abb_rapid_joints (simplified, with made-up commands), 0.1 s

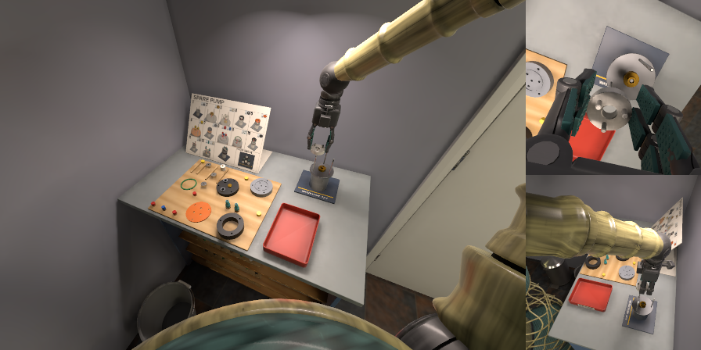R joints 153 29 7 108 -37 -51 49, 691 -363 1100, 0 1 -100, -52 -86 -1, 51. Torso joints 667. Base. Head -13 43. Camera 131 -20 1521, 71 -16 -68, -23 -97 0
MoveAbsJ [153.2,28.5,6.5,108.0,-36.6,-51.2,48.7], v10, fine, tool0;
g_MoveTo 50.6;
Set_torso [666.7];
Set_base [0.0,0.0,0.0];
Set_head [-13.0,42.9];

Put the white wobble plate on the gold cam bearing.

MoveAbsJ [152.1,30.2,4.2,107.5,-38.4,-50.0,47.7], v300, fine, tool0;
g_MoveTo 41.8;
